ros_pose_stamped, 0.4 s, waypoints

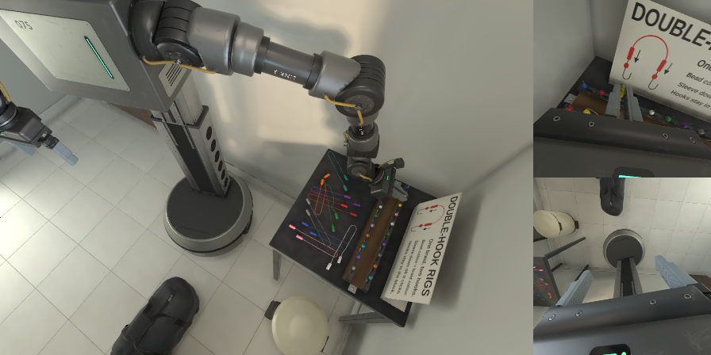R 313 -47 1188, 0 0 -100, 0 -100 0, 110. L 48 886 884, 10 84 -53, 99 -11 1, 8. Base. Camera 524 557 1689, -47 -15 -87, -25 97 -3
right_pose: {position: {x: 0.3132, y: -0.0470, z: 1.1881}, orientation: {x: 1.000, y: 0.000, z: 0.000, w: 0.000}}
right_gripper: {position: 0.1100}
left_pose: {position: {x: 0.0479, y: 0.8857, z: 0.8838}, orientation: {x: -0.650, y: -0.584, z: -0.364, w: 0.323}}
left_gripper: {position: 0.0081}
base: {forward: 0.0000, left: 0.0000, turn_left: 0.000}

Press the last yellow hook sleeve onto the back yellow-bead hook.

right_pose: {position: {x: 0.3132, y: -0.0471, z: 1.1880}, orientation: {x: 1.000, y: 0.000, z: 0.000, w: 0.000}}
left_pose: {position: {x: 0.0517, y: 0.8975, z: 0.8784}, orientation: {x: -0.650, y: -0.585, z: -0.363, w: 0.322}}
left_gripper: {position: 0.0058}
